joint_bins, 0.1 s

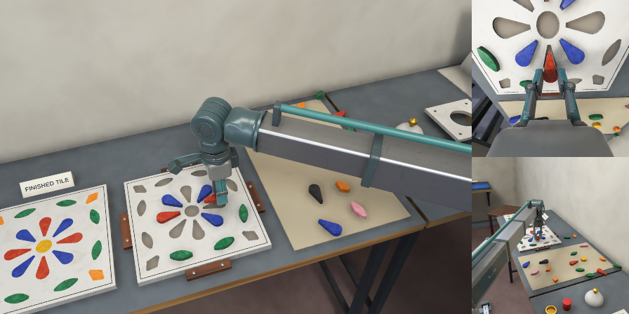R joints -43 92 171 184 0 -92 -37, 647 553 54, 0 0 -100, 98 -18 0, 26. Torso joints 557. Base. Camera 69 776 780, 65 -30 -70, -46 -89 -4

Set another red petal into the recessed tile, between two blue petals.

128 128 128 128 128 128 128 45 128 128 128 128
